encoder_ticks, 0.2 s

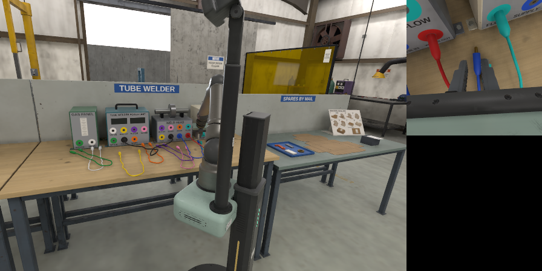R joints 65 37 15 99 -32 11 24, 443 -530 60, 37 -44 -82, -77 -64 0, 21. Torso joints 519. Base. Camera -348 832 530, 46 -84 -28, -87 -49 5
2784,2474,2220,3170,1685,2177,2325,21,519,0,0,2048

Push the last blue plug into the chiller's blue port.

2770,2482,2203,3172,1682,2165,2333,21,519,0,0,2048
